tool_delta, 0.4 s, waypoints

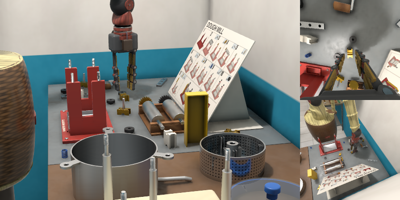R -96 463 1656, 0 100 -1, 91 1 42, 38. Camera 523, 0 30 95, 100 1 0

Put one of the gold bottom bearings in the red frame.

R501500532499501500500
